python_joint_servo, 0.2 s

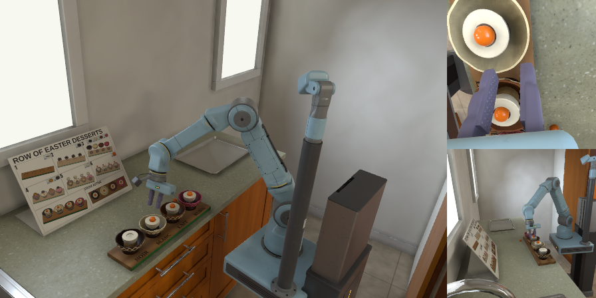R joints -33 25 2 104 11 53 81, 445 335 118, -7 34 -94, 98 21 0, 25. Torso joints 511. Base. Camera -422 1034 884, 56 -71 -43, -76 -64 7
arm.servo_j([-0.571, 0.438, 0.032, 1.819, 0.200, 0.926, 1.412])
arm.gripper.move(0.025)
torso.move(0.511)
base.move(0.000, 0.000, 0.000)

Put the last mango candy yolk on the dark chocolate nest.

arm.servo_j([-0.464, 0.481, 0.070, 1.755, 0.132, 1.043, 1.180])
arm.gripper.move(0.030)
